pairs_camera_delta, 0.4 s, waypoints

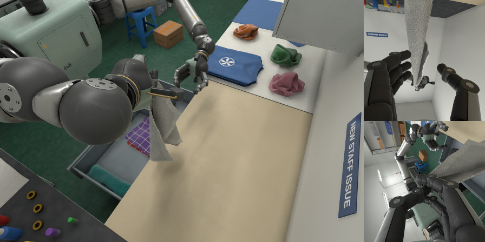R -84 -106 439, 6 -41 91, -6 91 41, 0, tips 0 3 139, 23 -6 141, 0 19 150, -23 -4 141. L 20 -121 709, -35 82 -45, 93 27 -24, 50, tips 0 34 144, 23 -33 147, 0 -33 147, -23 -33 147. Base. Camera 1592, -4 -59 -81

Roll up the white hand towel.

R: position x=+0 y=+0 z=+0 thumb thumb_x=+0 thumb_y=+11 thumb_z=-7 index index_x=+0 index_y=+0 index_z=+0 middle middle_x=+0 middle_y=-24 middle_z=-9 ring ring_x=+0 ring_y=+0 ring_z=+0 | L: position x=+0 y=+0 z=+0 grip=+1 thumb thumb_x=+0 thumb_y=+0 thumb_z=+0 index index_x=+0 index_y=+0 index_z=+0 middle middle_x=+0 middle_y=+0 middle_z=+1 ring ring_x=+0 ring_y=+0 ring_z=+1 | base forward=+0 left=+0 turn_left=+0.0
